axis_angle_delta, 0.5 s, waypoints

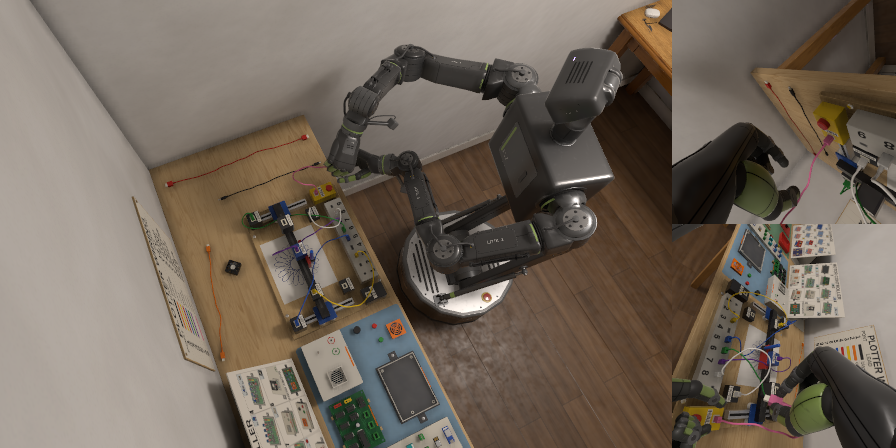R 589 -87 263, 36 -14 -92, 22 97 -6, 1, tips 16 34 124, 16 57 126, 7 44 65, -10 42 58, -22 41 52. L 567 -126 150, 96 24 -17, -15 90 42, 15, tips 15 -26 124, 15 -67 125, 6 -44 74, -10 -40 66, -21 -39 59. Base. Camera 734 544 1424, -9 -37 -92, -98 17 3

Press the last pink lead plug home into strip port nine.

right position: 0.5 1.5 -2.0; rotation: -0.09 0.71 -0.70 6.5; gripper: 0.0; thumb: 0.0 0.7 -0.2; index: 0.1 -0.9 -0.3; middle: 0.0 0.0 0.0; ring: 0.0 0.0 0.0; little: 0.0 0.0 -0.1
left position: -2.5 3.0 0.5; rotation: 0.63 -0.75 -0.19 31.5; gripper: 1.5; thumb: 0.0 0.0 0.0; index: -0.1 0.0 0.0; middle: 0.0 0.0 0.0; ring: 0.0 0.0 0.0; little: 0.1 0.0 0.0
base: 0.0 0.0 0.0
